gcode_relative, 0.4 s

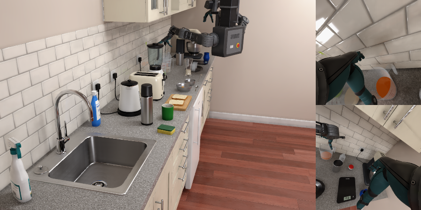R 444 -291 1399, 0 0 -100, 100 0 0, 96, tips 15 -12 123, 21 106 124, 4 106 125, -13 107 122. L 724 108 1119, 0 0 -100, -46 -89 0, 96, tips 15 36 106, 21 -129 108, 4 -130 108, -13 -130 105. Base. Camera -1706 2607 1733, 67 -66 -35, -70 -71 0

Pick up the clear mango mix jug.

T2 G91 G1 X2.8 Y-0.3 Z-40.2
T2 M100 (thumb) 0.0 -4.5 5.3
T2 M100 (index) -0.1 5.5 5.5
T2 M100 (middle) 0.0 5.5 5.5
T2 M100 (ring) 0.1 7.4 6.0
